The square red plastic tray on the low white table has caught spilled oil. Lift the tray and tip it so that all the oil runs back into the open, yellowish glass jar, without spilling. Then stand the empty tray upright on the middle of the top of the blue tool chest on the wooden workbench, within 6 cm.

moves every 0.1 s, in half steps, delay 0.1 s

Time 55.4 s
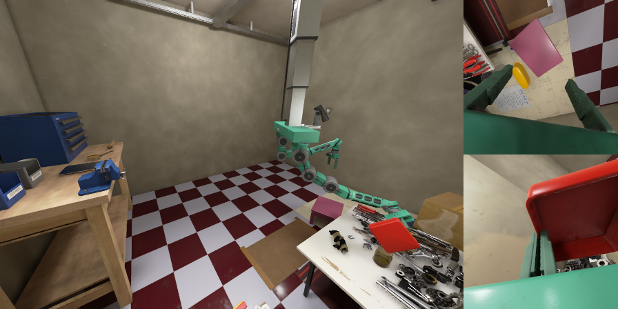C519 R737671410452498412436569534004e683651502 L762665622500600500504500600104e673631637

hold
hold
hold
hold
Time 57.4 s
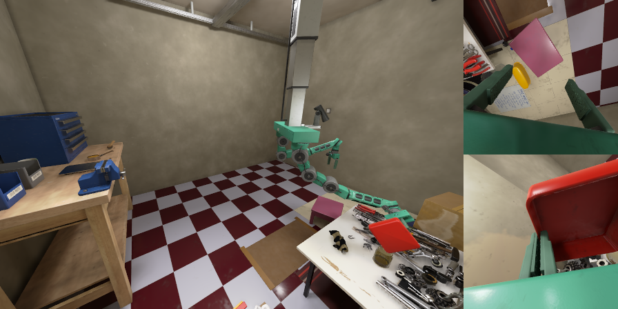C519 R737671410452498412436569534004e683651502 L762665622500600500504500600104e673631637

hold
hold
hold
hold
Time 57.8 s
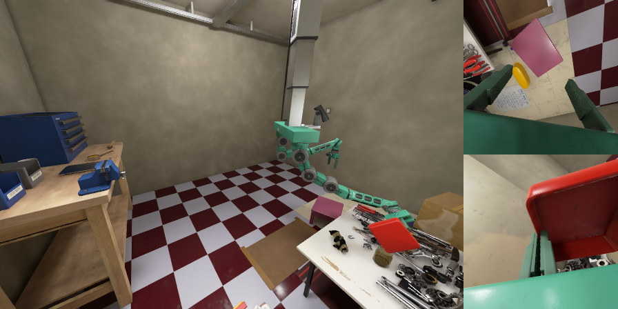C519 R737671410452498412436569534004e683651502 L762665622500600500504500600104e673631637

hold
hold
hold
hold
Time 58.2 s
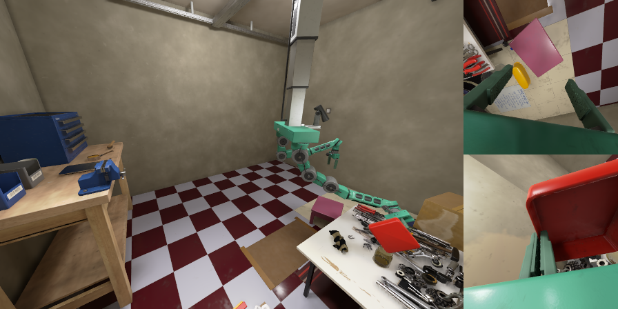C519 R737671410452498412436569534004e683651502 L762665622500600500504500600104e673631637

hold
hold
hold
hold
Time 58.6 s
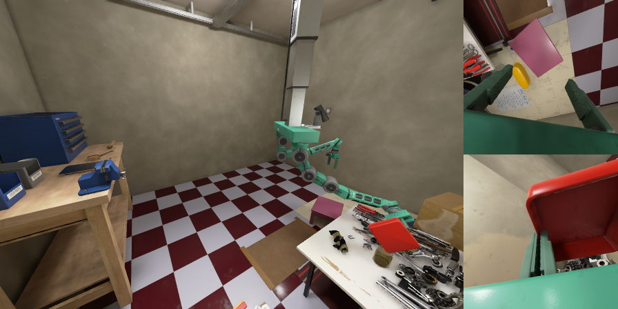C519 R737671410452498412436569534004e683651502 L762665622500600500504500600104e673631637

hold
hold
hold
hold
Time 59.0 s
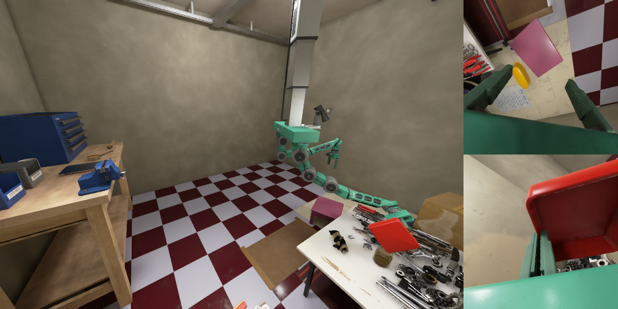C519 R737671410452498412436569534004e683651502 L762665622500600500504500600104e673631637

hold
hold
hold
hold
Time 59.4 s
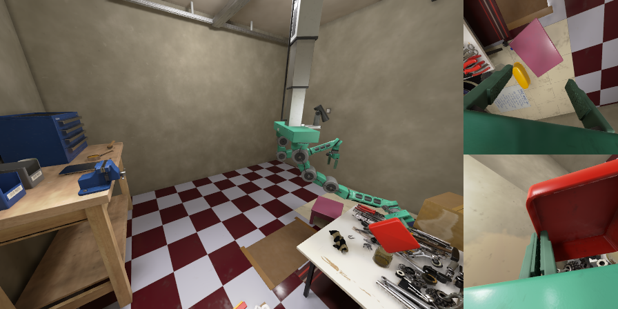C519 R737671410452498412436569534004e683651502 L762665622500600500504500600104e673631637

hold
hold
hold
hold
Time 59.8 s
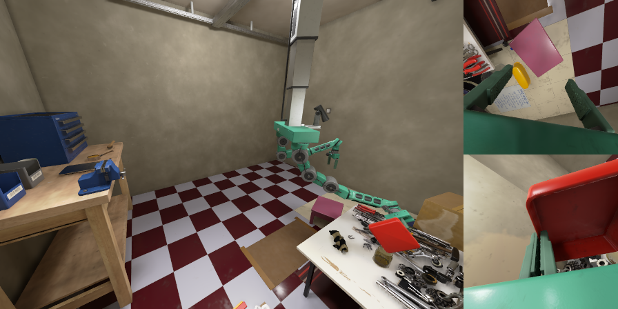C519 R737671410452498412436569534004e683651502 L762665622500600500504500600104e673631637

hold
hold
hold
hold
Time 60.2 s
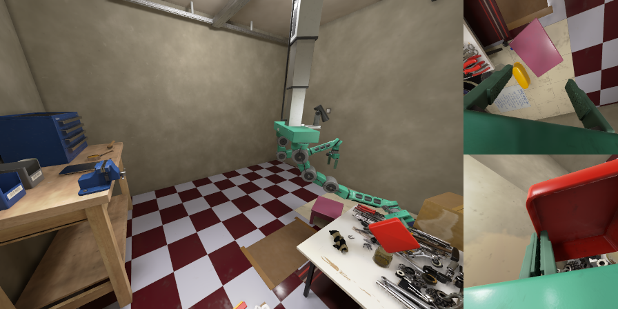C519 R737671410452498412436569534004e683651502 L762665622500600500504500600104e673631637

hold
hold
hold
hold
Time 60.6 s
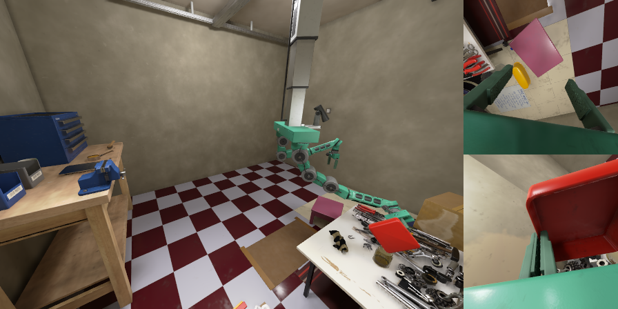C519 R737671410452498412436569534004e683651502 L762665622500600500504500600104e673631637

hold
R496498494504500498500
R490498486510500492500
R480496474518500486500
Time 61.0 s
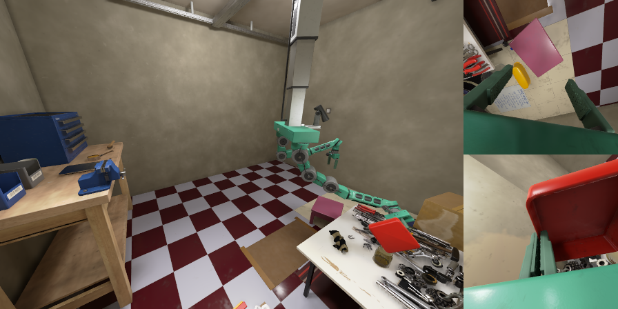C519 R736671410452499412436569534004e682651502 L762665622500600500504500600104e673631637

R471494465524500482500
R467492459528500479500
R467492459530500477500
R467492459532500475500
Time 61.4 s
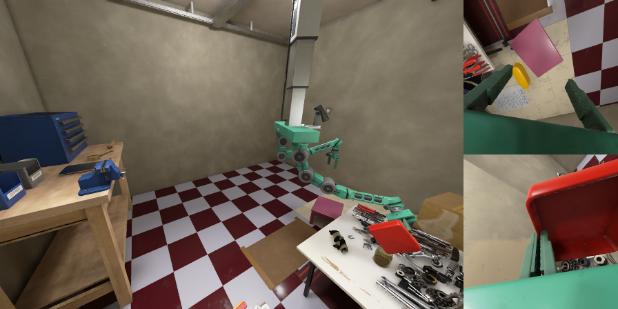C519 R731670404453518414445570545004e677653501 L762665622500600500504500600104e673631637

R467492461532500475500
R471490467532500475500
R480488478530500475500
R494484500527500473500
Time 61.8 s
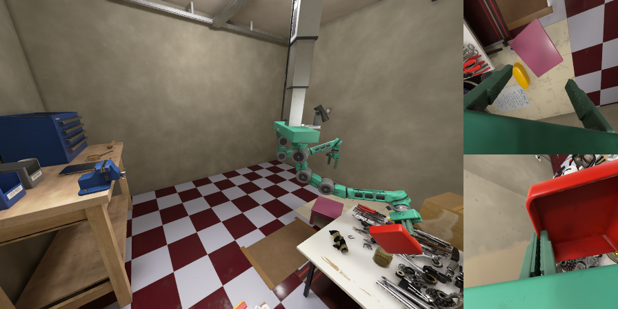C519 R725669396458544421457568560004e672652498 L762665622500600500504500600104e673631637

R508480522527500471500
R527472549525500470500
R541468571523500470500
R552464587521500472500
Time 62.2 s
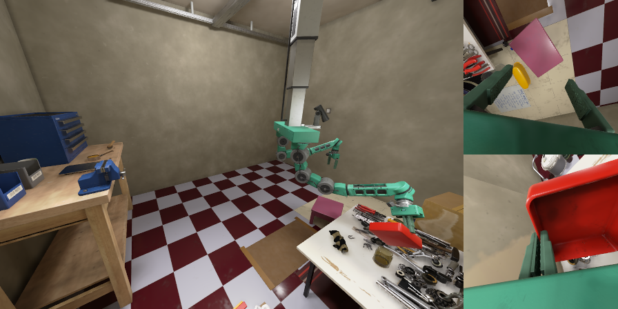C519 R726665400470565431470563572004e671649496 L762665622500600500504500600104e673631637

R558460597521500472500
R560460599521502474500
R560458601520502476500
R560458601520502478500
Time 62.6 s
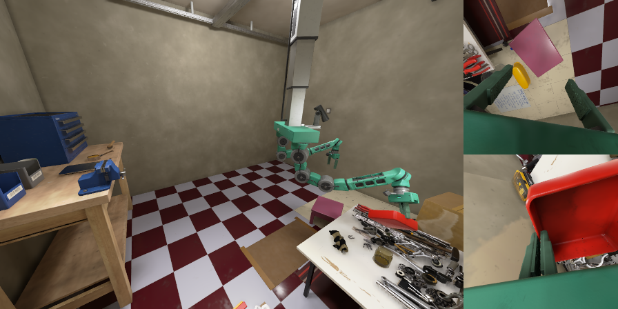C519 R735658415483578440481557580004e673646499 L762665622500600500504500600104e673631637

R560456601520502478500
R558458599522502478500e518468518
R558458601522502480500e516464518 Le500500500
R558456601522502480500e518462520 Le500502500
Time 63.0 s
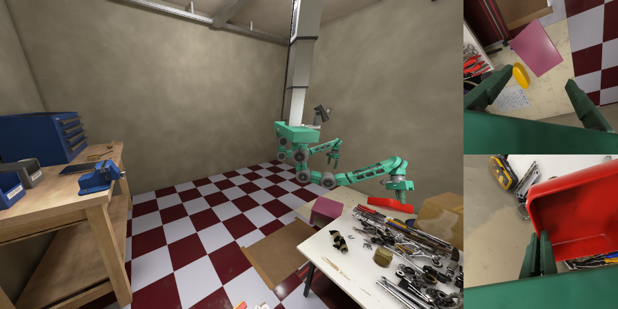C519 R748649438497588452492547588004e676641503 L762665622500600500504500600104e673631637

R560458601520502482500
R558456601520502484500
R558456601522502486500
R558452599522502486500
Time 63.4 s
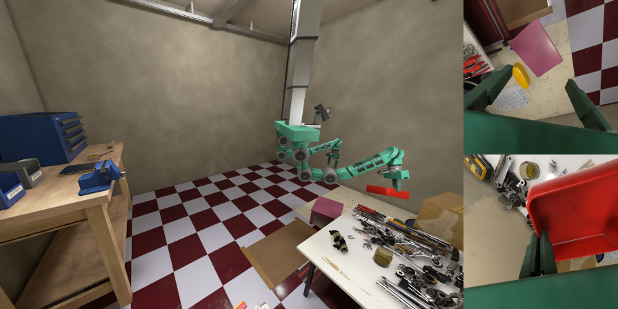C519 R760640458509593465498536593004e681634507 L762665622500600500504500600104e673631637

R556452597520502486500
R556452597520502486500
R554454599520502488500
R556452599520502490500
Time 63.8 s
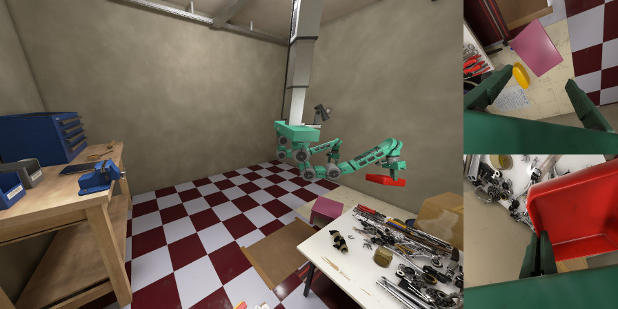C519 R770632475516596476502524597004e687626511 L762665622500600500504500600104e673631637

R554450599520502492500
R554448599520502492500
R552450595518502492500
R548456585516502494500
